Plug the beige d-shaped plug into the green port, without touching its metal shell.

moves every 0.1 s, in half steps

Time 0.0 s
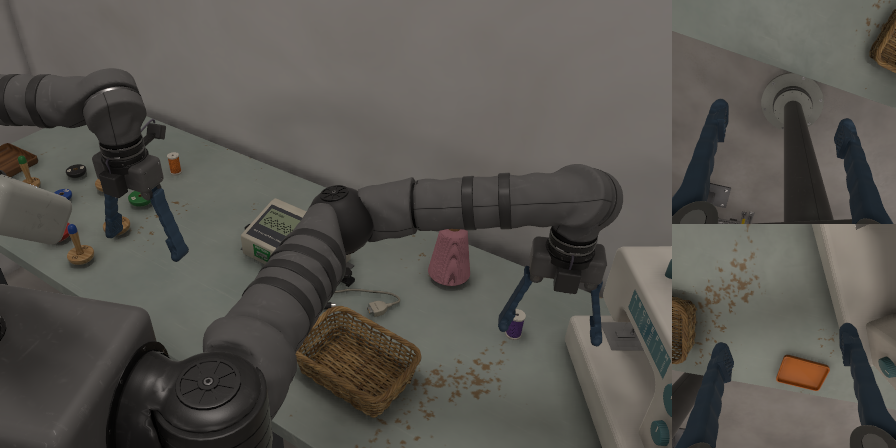C537 R582695431500600500597500478124e501646441 L420674462500600500589500455124e337614467

R500500500500500500460
R499492498495502496460
R495480496491504491460
R493458490480508479500
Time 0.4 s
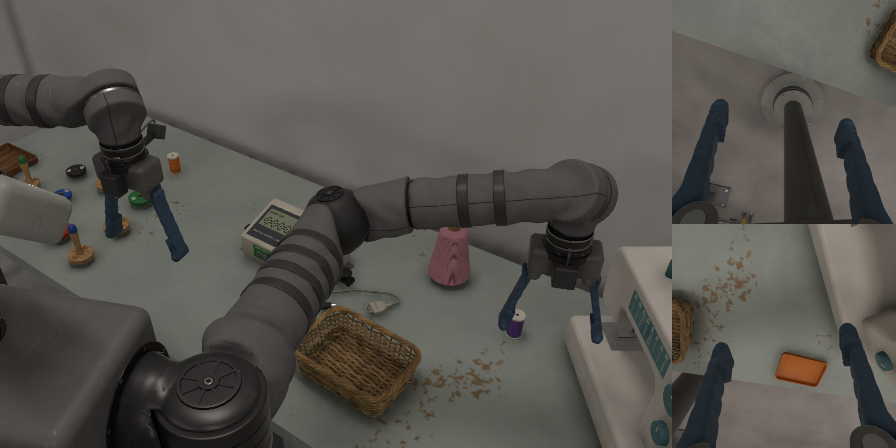C537 R582693431504600497597496476117e499646441 L420674462500600500589500455124e337614467

R487434484468512470500
R481406481456516456460
R474386477446520445474
R467376477440524439500
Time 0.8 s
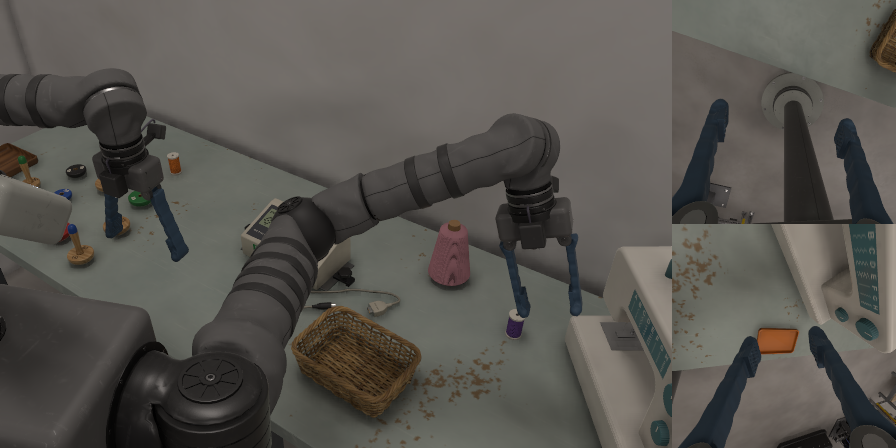C537 R579676427529591469588462472058e487653445 L420674462500600500589500455124e337614467

R462372475438526436500
R455372476440526435500
R449374477439526433500
R442378481439526433500
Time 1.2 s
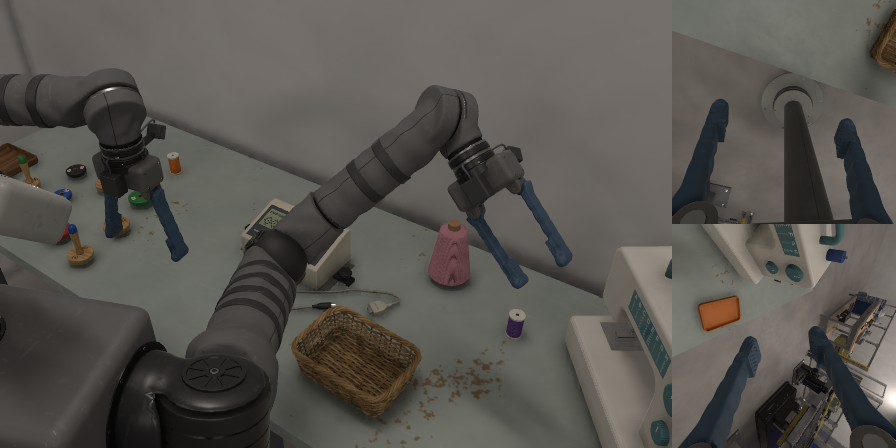C537 R570654423552556435560422481058e475667444 L420674462500600500589500455124e337614467

R435380485441528432500e477584474
R428386489443530431500e489580472
R423390491443530433500
R416398495445532432500
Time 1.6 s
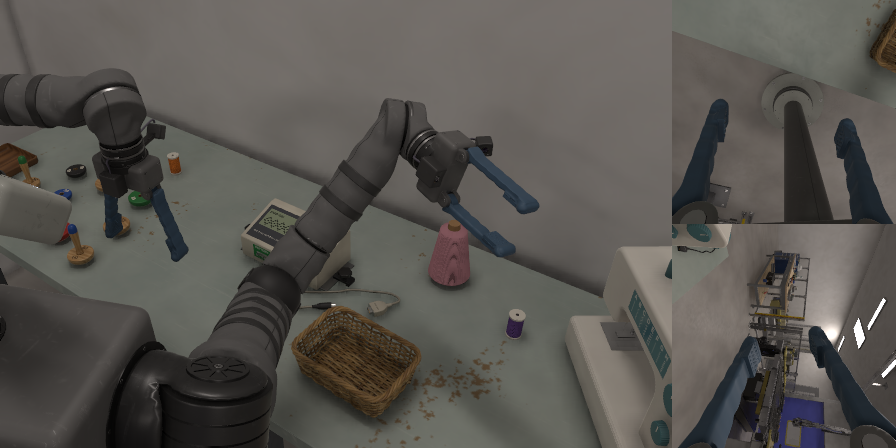C537 R558634421552508415522402505058e472681439 L420674462500600500589500455124e337614467

R409402499447534431500
R403408505448538428500
R399416511450540427500
R394426518454542427500e566548458
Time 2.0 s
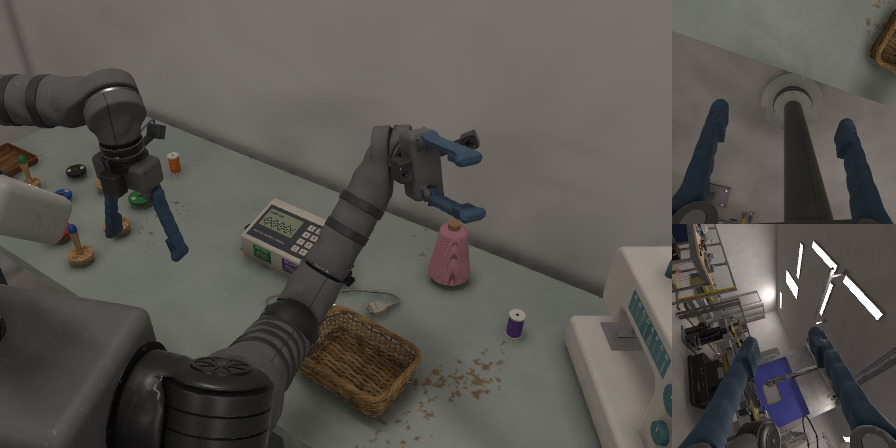C537 R540618422527463411483407533058e479693432 L420674462500600500589500455124e337614467

R390438523456542426500e575538458
R389448530458544425500e584528457
R390462536459546424500e594520456
R392474544461546423500e601510455
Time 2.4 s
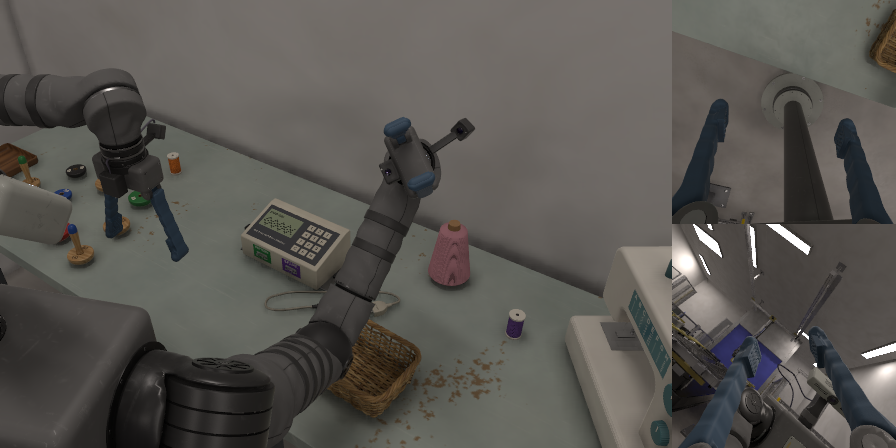C537 R520609427482440422458433561058e493699425 L420674462500600500589500455124e337614467

R392488553462546425500e603500451
R399504561465546426500e605492450
R404518567467546425500e603482451
R409536576468546424500e602470454
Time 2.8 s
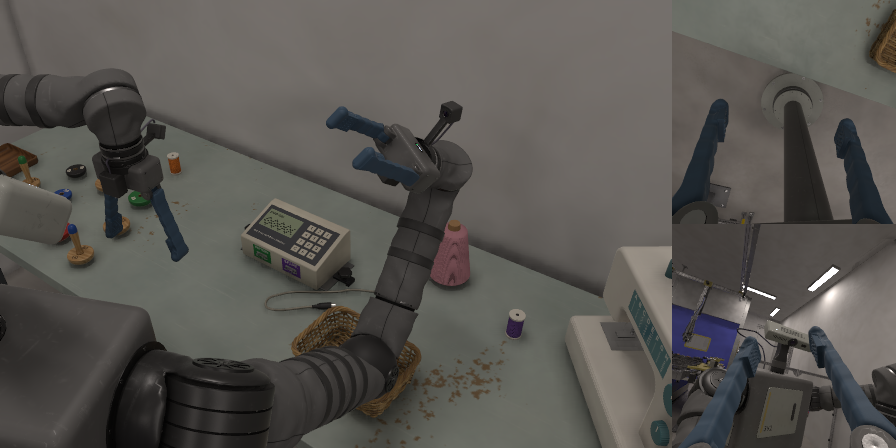C537 R502609438437444445455469584058e510698417 L420674462500600500589500455124e337614467

R416552584472546422500e601460455
R423574593475546420500e599444460
R433592599480542416500e595430465
R448610603485538413500e586416474
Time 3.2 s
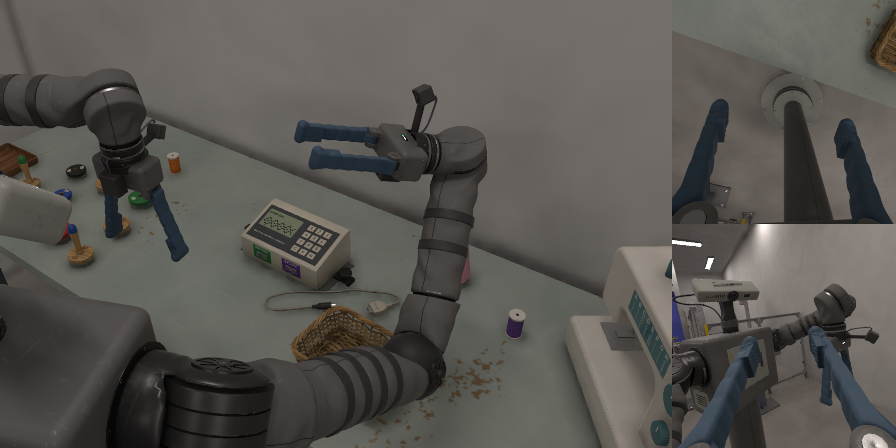C537 R487623455407477471470500596058e526690410 L420674462500600500589500455124e337614467

R464624599490532414500
R485636594498526415500
R500648589501518418500
R519654583505512420500
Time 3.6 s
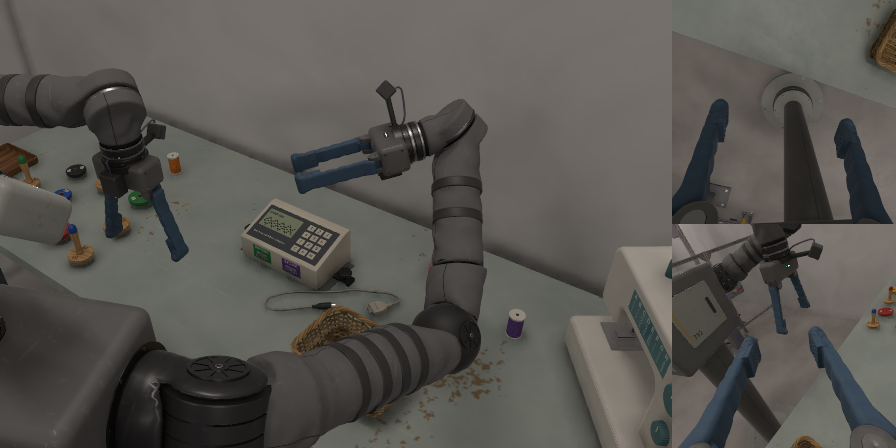C537 R484647471404525484487513598058e537674409 L420674462500600500589500455124e337614467

R533656575508506426500
R548656568512500430500
R557656560514494433500
R568654554517490439500
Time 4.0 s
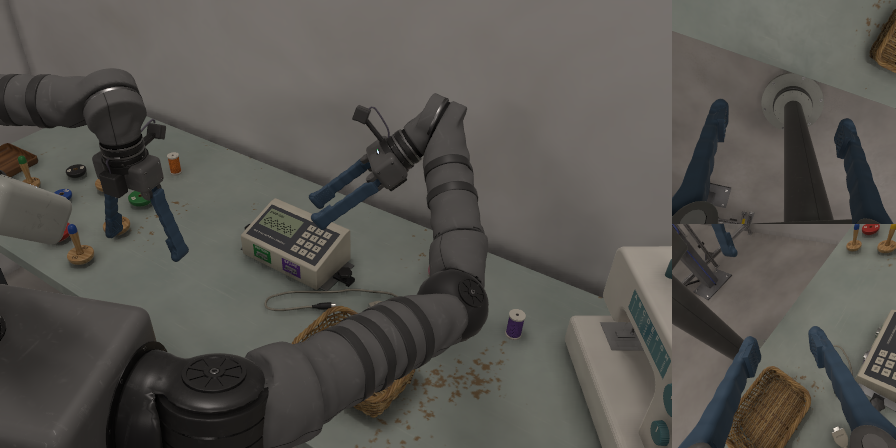C537 R491675483423562485490511599058e539661412 L420674462500600500589500455124e337614467

R575652551516486441500
R579648546516482446500e478490527
R581646545517480448500
R584642541519478451500
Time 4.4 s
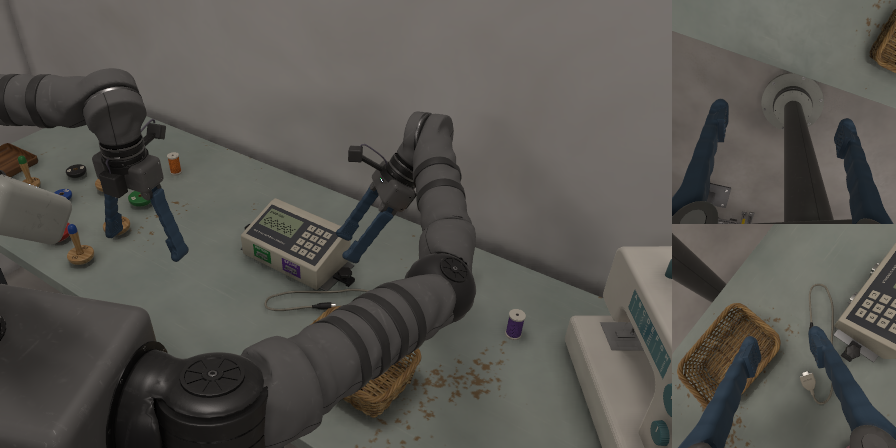C537 R505702491448584485481506598058e535658417 L420674462500600500589500455124e337614467

R584640539520478453500
R581632533519478456500
R575622530518480461500
R562596526515484469500
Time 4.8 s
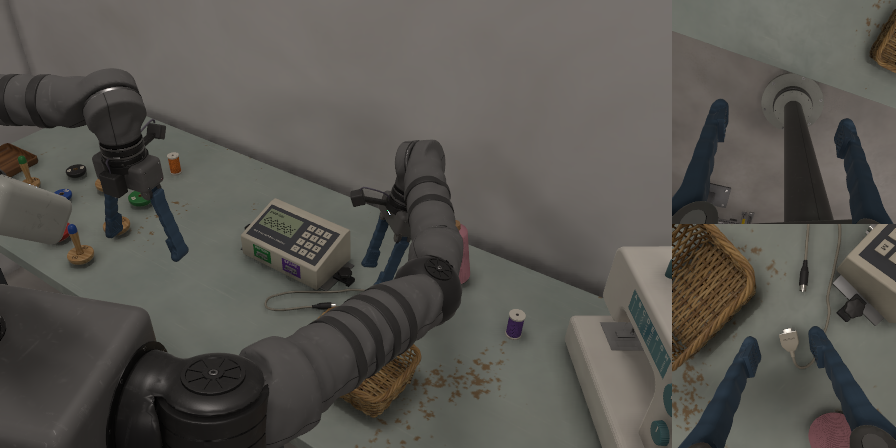C537 R518725497472595489469502595058e531662420 L420674462500600500589500455124e337614467

R546568518513488477500
R527538513508492485500
hold
R504506503
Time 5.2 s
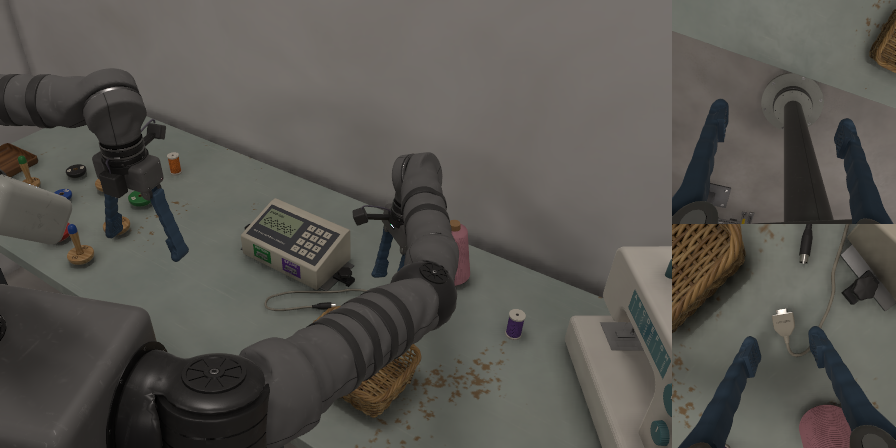C537 R523732499481598492465501594058e530665421 L420674462500600500589500455124e337614467

hold
hold
hold
R498506501
R497516499
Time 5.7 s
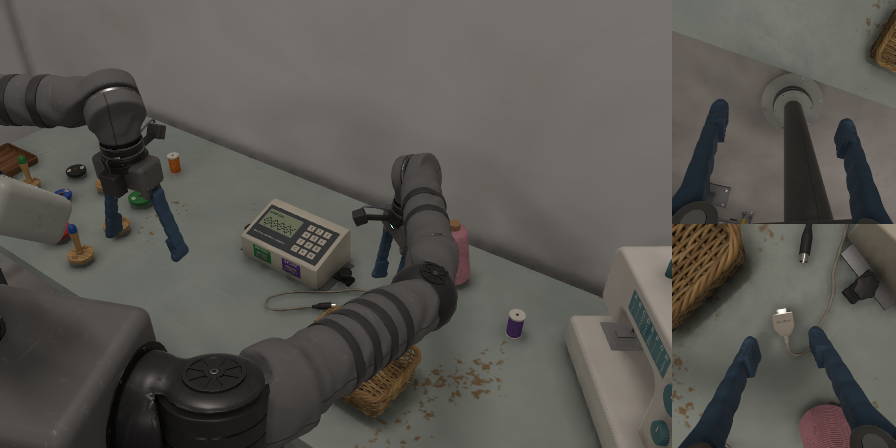C537 R523732499481598492465500594058e530665420 L420674462500600500589500455124e337614467

R495530498
R492542498
R490550498503500501500
R489552497
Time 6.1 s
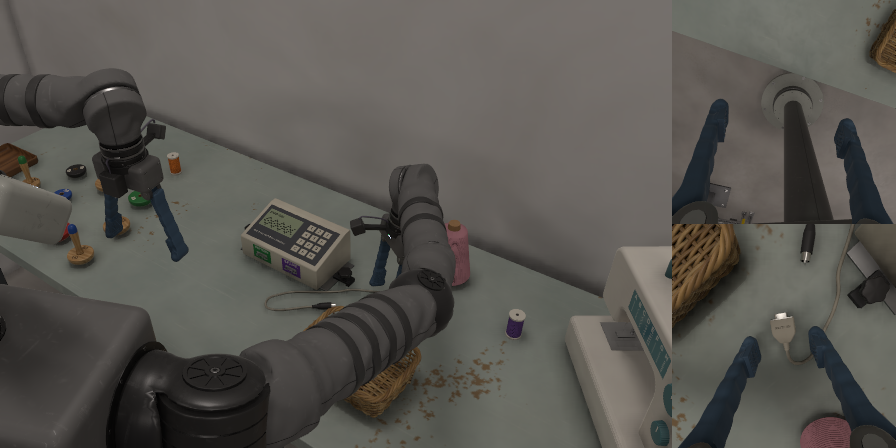C537 R522739499481598493465500594058e529669420 L420674462500600500589500455124e337614467

R492546498
R492536498
R495524498500500500500
R497514499
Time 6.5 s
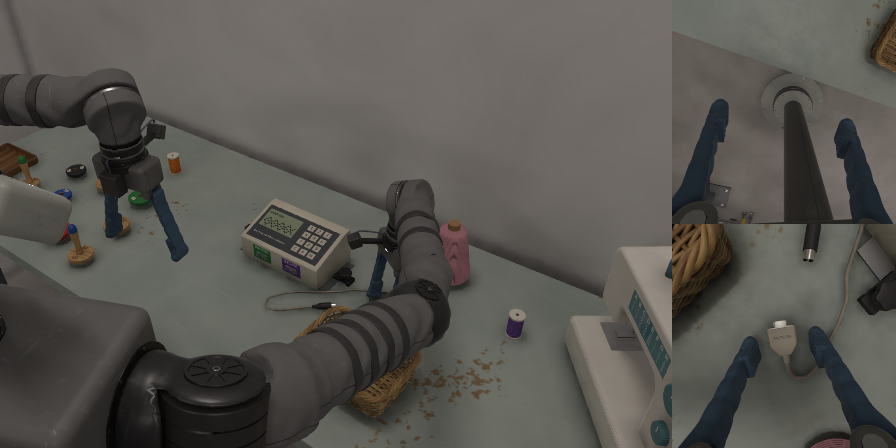C537 R520746498480598493465499594058e528672420 L420674462500600500589500455124e337614467

R498506501
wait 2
R500500500500500500460
R500500500500500500460
R500500500500500500460
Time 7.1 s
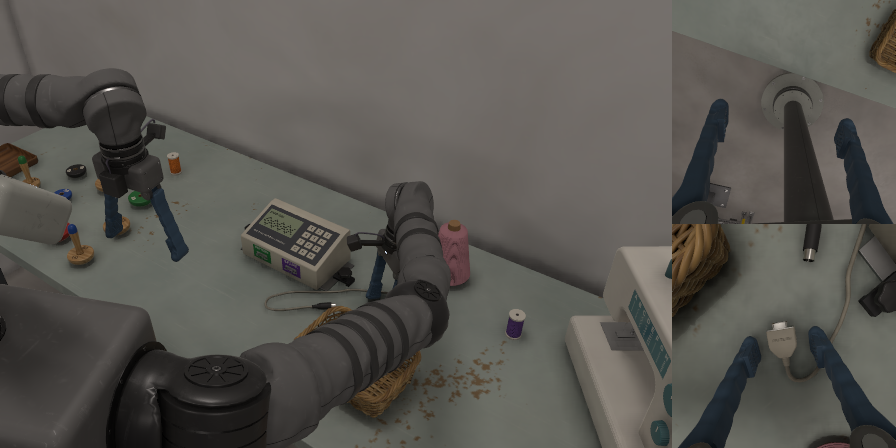C537 R520747498480598493465499594058e527673420 L420674462500600500589500455124e337614467

hold
hold
R500500500500500500460
R500500500500500500466
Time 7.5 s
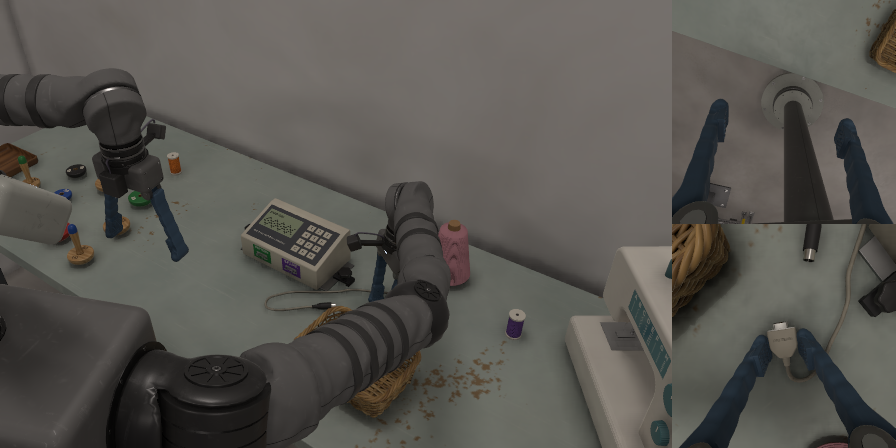C537 R520747498480598493465499594030e527673420 L420674462500600500589500455124e337614467

hold
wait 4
R500492500500498500500
R497480499500494500500
R495460498500488500500
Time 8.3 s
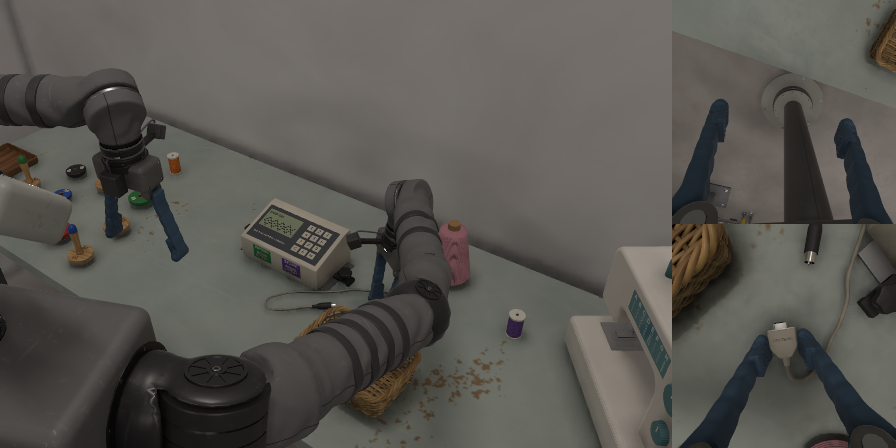C537 R520745498481598493463499593030e528672420 L420674462500600500589500455124e337614467

R489444497500480500500
R482438496500468500500
R473440496498458501500e498468513
R461454496498448501500
